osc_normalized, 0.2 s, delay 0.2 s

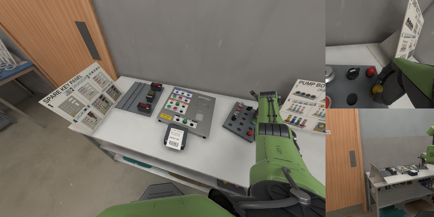R 497 -694 50, 0 1 -100, 5 -100 -1, 19, tips 15 29 125, 24 63 126, 6 63 126, -10 40 66. Base. Camera 127 -8 642, 64 -7 -76, -10 -99 0

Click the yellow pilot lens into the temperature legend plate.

[0.000, 0.005, 0.031, 0.000, 0.000, 0.000, 0.97, 0.000, 0.019, -0.003, 0.000, -0.015, -0.001, -0.006, -0.009, -0.004, 0.000, 0.000, -0.007, 0.000, 0.000, 0.000]
